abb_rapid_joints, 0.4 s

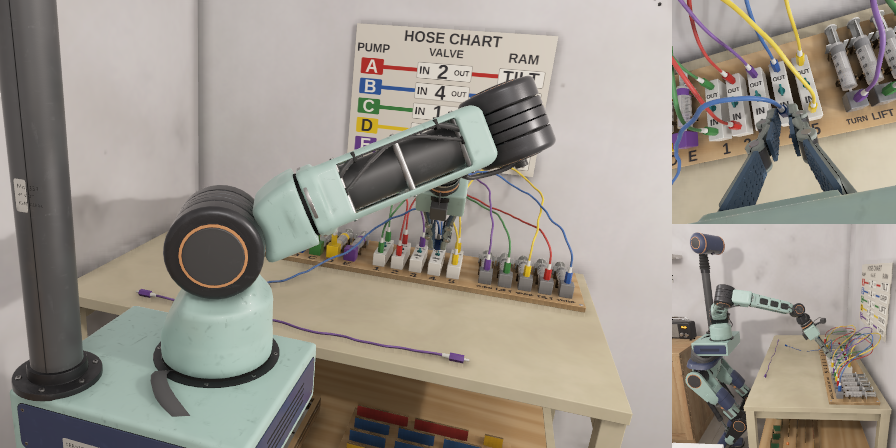R joints -112 -65 -105 96 -82 41 29, 670 -200 899, 57 1 -82, 2 -100 0, 13. Torso joints 297. Camera -521 -281 1295, 92 24 -31, 28 -96 7
MoveAbsJ [-111.5,-64.8,-105.5,96.4,-82.4,41.3,29.4], vmax, fine, tool0;
g_MoveTo 12.6;
Set_torso [296.5];

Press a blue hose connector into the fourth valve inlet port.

MoveAbsJ [-111.9,-65.6,-106.9,96.7,-84.7,39.3,31.8], vmax, fine, tool0;
g_MoveTo 0.3;
